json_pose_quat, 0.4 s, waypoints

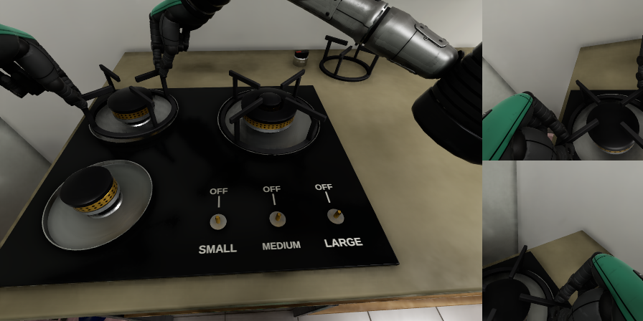R 643 142 78, -22 34 -92, 81 58 2, 0, tips 15 37 124, 17 51 125, 7 45 62, -10 43 56, -22 42 51. L 532 246 85, 17 -21 -96, -81 -59 -2, 0, tips 16 -39 124, 17 -54 125, 6 -45 63, -10 -43 56, -22 -42 51. Base. Camera 241 -2 284, 63 -2 -77, -2 -100 1
{"right": {"position": [0.643, 0.142, 0.078], "rotation": [0.177, -0.446, -0.871, -0.105], "gripper": 0.000, "thumb": [0.015, 0.037, 0.124], "index": [0.017, 0.051, 0.125], "middle": [0.007, 0.045, 0.062], "ring": [-0.010, 0.043, 0.056], "little": [-0.022, 0.042, 0.051]}, "left": {"position": [0.532, 0.246, 0.085], "rotation": [0.055, 0.882, -0.452, 0.124], "gripper": 0.000, "thumb": [0.016, -0.039, 0.124], "index": [0.017, -0.054, 0.125], "middle": [0.006, -0.045, 0.063], "ring": [-0.010, -0.043, 0.056], "little": [-0.022, -0.042, 0.051]}, "base": [0.000, 0.000, 0.000]}

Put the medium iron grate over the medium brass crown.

{"right": {"position": [0.642, 0.142, 0.076], "rotation": [0.147, -0.447, -0.877, -0.093], "thumb": [0.020, 0.064, 0.112], "index": [0.022, 0.025, 0.111]}, "left": {"position": [0.530, 0.248, 0.073], "rotation": [0.063, 0.876, -0.452, 0.155], "thumb": [0.017, -0.065, 0.112], "index": [0.022, -0.027, 0.111], "little": [-0.021, -0.041, 0.052]}}
